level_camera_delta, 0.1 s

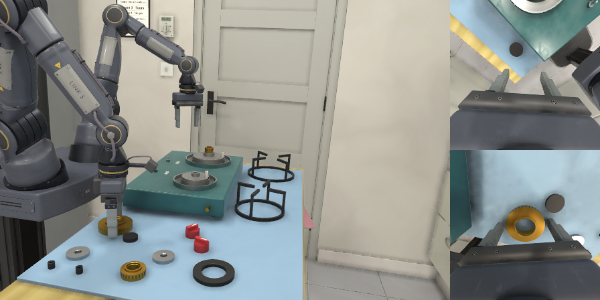R -246 390 794, 0 100 0, 18 0 -98, 96. L -135 245 1372, 0 100 0, -86 0 -51, 67. Base. Camera 1274, 1 24 97, 100 -5 0

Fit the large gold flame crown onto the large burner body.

R500500500500500500473 L500500500500500500500
